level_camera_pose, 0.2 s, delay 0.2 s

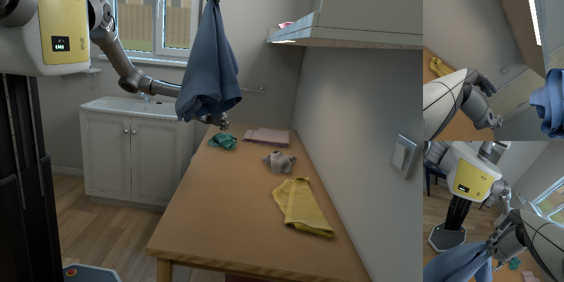R -8 -108 837, 0 100 0, -79 0 62, 0, tips 17 38 133, 24 50 134, 6 50 135, -11 51 132. L 29 292 1077, -13 -1 -99, -99 0 13, 54, tips 13 -16 134, 25 -86 135, 7 -85 135, -11 -86 131. Base. Camera 1363, 3 33 94, 100 -8 0
R498473459500600500421500562000t500500500i500500500m500500500r500500500 L507573519487499401401500513054t500500500i500500500m500500500r500500500 B500500500

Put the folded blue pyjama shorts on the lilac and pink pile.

R498473459500600499421501561000t504530487i495483491m499491494 L507573519487499401401500513053r500500501
